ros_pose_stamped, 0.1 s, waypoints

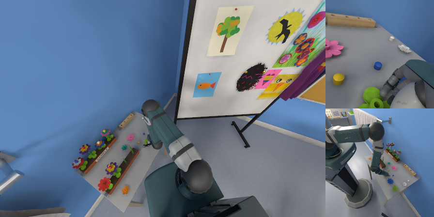R 480 140 5, 8 37 -93, 98 -21 0, 14, tips 17 27 107, 17 67 107, 6 43 74. Base. Camera 15 148 962, 64 -21 -74, -32 -95 0
pose: {position: {x: 0.4795, y: 0.1401, z: 0.0046}, orientation: {x: -0.763, y: -0.618, z: -0.147, w: 0.120}}
gripper: {position: 0.0137}
thumb: {thumb_x: 0.0172, thumb_y: 0.0267, thumb_z: 0.1065}
index: {index_x: 0.0172, index_y: 0.0674, index_z: 0.1074}
middle: {middle_x: 0.0064, middle_y: 0.0433, middle_z: 0.0743}
base: {forward: 0.0000, left: 0.0000, turn_left: 0.000}

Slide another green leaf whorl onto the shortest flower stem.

pose: {position: {x: 0.4792, y: 0.1399, z: 0.0047}, orientation: {x: -0.759, y: -0.623, z: -0.147, w: 0.122}}
gripper: {position: 0.0063}
thumb: {thumb_x: 0.0172, thumb_y: 0.0317, thumb_z: 0.1066}
index: {index_x: 0.0172, index_y: 0.0624, index_z: 0.1074}
middle: {middle_x: 0.0064, middle_y: 0.0435, middle_z: 0.0738}
base: {forward: 0.0009, left: 0.0000, turn_left: 0.000}
